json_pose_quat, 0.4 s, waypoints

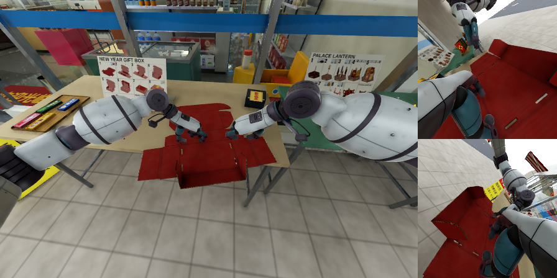R 617 -136 921, 34 1 -94, -1 100 1, 18, tips 24 31 134, 25 85 135, 8 54 92. L 675 83 830, -1 -1 -100, -1 100 -1, 33, tips 25 -23 134, 23 -99 138, 9 -54 93. Base. Head 0 48. Camera 226 -1 1345, 67 0 -74, 0 -100 0
{"right": {"position": [0.617, -0.136, 0.921], "rotation": [0.174, -0.002, 0.985, 0.004], "gripper": 0.018, "thumb": [0.024, 0.031, 0.134], "index": [0.025, 0.085, 0.135], "middle": [0.008, 0.054, 0.092]}, "left": {"position": [0.675, 0.083, 0.830], "rotation": [0.003, 0.005, -1.000, 0.007], "gripper": 0.033, "thumb": [0.025, -0.023, 0.134], "index": [0.023, -0.099, 0.138], "middle": [0.009, -0.054, 0.093]}, "base": [0.000, 0.000, 0.000], "head": [0.000, 0.837]}

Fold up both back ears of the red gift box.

{"right": {"position": [0.703, -0.172, 0.908], "rotation": [0.090, 0.000, 0.996, 0.022], "gripper": 0.029, "thumb": [0.024, 0.024, 0.134], "index": [0.025, 0.093, 0.135]}, "left": {"position": [0.716, 0.158, 0.840], "rotation": [0.003, 0.005, -1.000, 0.030], "gripper": 0.030, "thumb": [0.025, -0.023, 0.133], "index": [0.024, -0.093, 0.135], "middle": [0.009, -0.055, 0.093]}}
